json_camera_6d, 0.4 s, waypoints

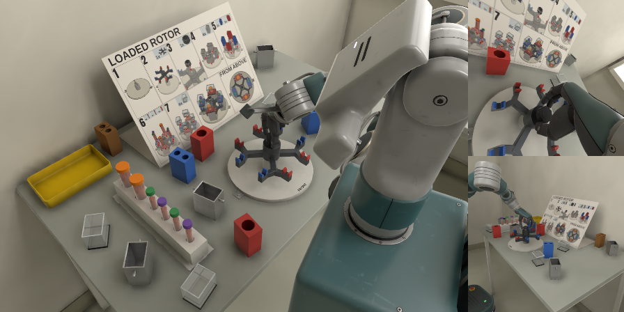R 101 -52 1007, 2 70 71, -18 -70 69, 40, tips 15 19 125, 24 74 125, 6 73 125, -10 42 57, -22 42 52. Base. Camera 1583, -1 -71 -71
{"arm": {"position": [0.101, -0.052, 1.007], "rotation": [-0.984, 0.140, -0.108, -0.175, -0.698, 0.694], "gripper": 0.040, "thumb": [0.015, 0.019, 0.125], "index": [0.024, 0.074, 0.125], "middle": [0.006, 0.073, 0.125], "ring": [-0.010, 0.042, 0.057], "little": [-0.022, 0.042, 0.052]}, "base": [0.000, 0.000, 0.000]}

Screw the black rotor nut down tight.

{"arm": {"position": [0.102, -0.050, 1.005], "rotation": [-0.572, 0.590, -0.571, -0.820, -0.391, 0.418], "gripper": 0.047, "thumb": [0.015, 0.016, 0.125], "index": [0.024, 0.077, 0.125], "middle": [0.006, 0.077, 0.125], "ring": [-0.010, 0.041, 0.064], "little": [-0.022, 0.040, 0.057]}, "base": [0.000, 0.000, 0.000]}
